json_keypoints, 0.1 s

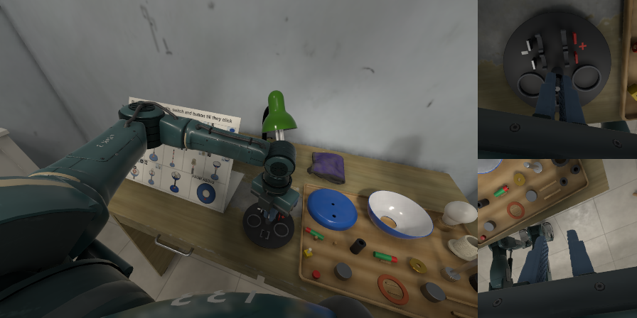R 380 -360 301, 1 0 -100, -8 -100 0, 26. L 405 101 56, 1 0 -100, -24 -97 0, 7. Base. Head 28 40. Camera 104 40 509, 68 36 -64, 47 -88 0
{"right": {"points": [379.4, -360.3, 421.2, 382.2, -337.4, 301.2, 378.5, -383.0, 301.1]}, "left": {"points": [404.1, 101.1, 175.9, 402.1, 88.2, 55.8, 408.5, 114.2, 55.9]}, "base": [0.0, 0.0, 0.000], "head": [0.490, 0.699]}

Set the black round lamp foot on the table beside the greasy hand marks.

{"right": {"points": [379.2, -360.3, 421.1, 382.1, -337.4, 301.2, 378.4, -383.0, 301.1]}, "left": {"points": [404.7, 100.3, 164.4, 403.6, 90.7, 44.3, 408.4, 110.1, 44.4]}}
